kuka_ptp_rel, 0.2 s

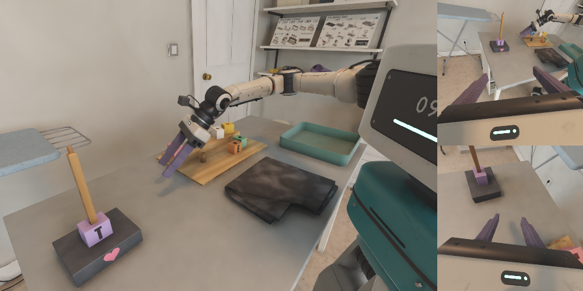R joints 70 70 -78 108 -112 47 20, 571 -291 910, 60 26 -76, 40 -92 0, 62. L joints 7 61 22 102 -62 91 -31, 420 324 1052, 29 -82 -50, -80 -49 33, 128. Torso joints 346. Base. Camera 404 257 1254, 1 -90 -44, -100 -2 2

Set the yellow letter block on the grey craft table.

R: PTP_REL {A1 -1.57, A2 5.86, A3 0.92, A4 3.45, A5 -4.05, A6 0.52, A7 8.06}
L: PTP_REL {A1 -0.02, A2 0.00, A3 0.04, A4 0.06, A5 0.00, A6 -0.01, A7 0.04}
